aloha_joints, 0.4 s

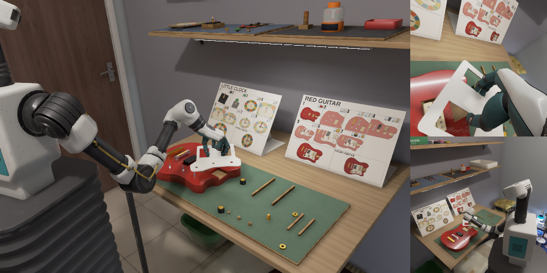R joints 28 11 93 -22 -99 54, 522 -372 919, 0 -1 -100, 42 -91 1, 42, tips 15 15 124, 24 72 125, 6 72 126, -10 42 56, -22 42 51. Torso joints 348. Base. Camera -492 -851 1504, 81 42 -41, 43 -90 -8
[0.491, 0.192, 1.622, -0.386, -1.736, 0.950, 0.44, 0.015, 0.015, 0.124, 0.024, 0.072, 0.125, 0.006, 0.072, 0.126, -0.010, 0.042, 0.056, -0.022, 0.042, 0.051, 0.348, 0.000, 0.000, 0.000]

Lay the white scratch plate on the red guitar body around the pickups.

[0.495, 0.196, 1.611, -0.379, -1.731, 0.952, 0.29, 0.016, 0.037, 0.120, 0.023, 0.062, 0.123, 0.006, 0.059, 0.121, -0.010, 0.042, 0.056, -0.021, 0.041, 0.051, 0.348, -0.011, 0.061, -0.002]
